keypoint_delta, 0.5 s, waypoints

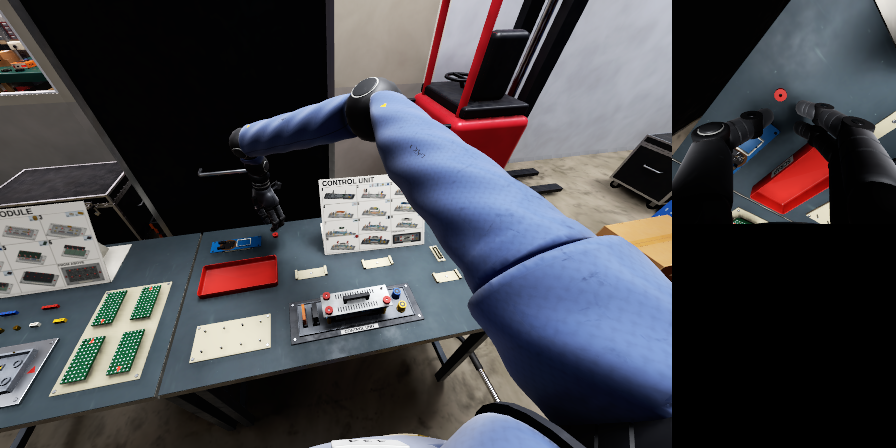R -264 685 733, 0 100 -1, 78 -1 -62, 27, tips 0 -25 176, 15 25 177, -15 24 178. Base. Head -12 43. Camera 779, 0 69 73, 100 0 0

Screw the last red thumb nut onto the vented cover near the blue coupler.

R494517510499499503499501503t500499500i500500500m500500500 B500500500 E499500
